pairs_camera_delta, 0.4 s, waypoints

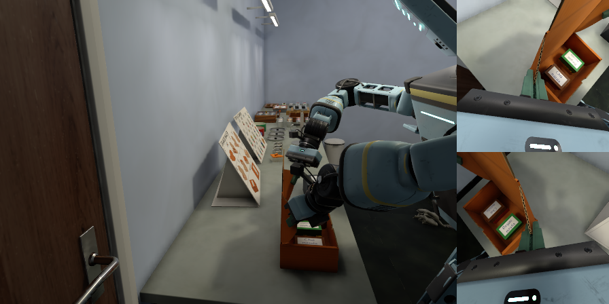R 216 97 1084, -46 86 -24, -69 -18 70, 2. L 163 175 805, -29 54 79, 89 -14 43, 2. Base. Camera 552, -4 -96 -27

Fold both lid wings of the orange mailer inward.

R: position x=+10 y=+5 z=-11 rotation rx=+0.8 ry=+15.1 rz=+5.5 grip=-2 | L: position x=+14 y=+0 z=+9 rotation rx=-0.2 ry=-15.3 rz=-3.5 grip=-2 | base forward=+0 left=+0 turn_left=+0.0
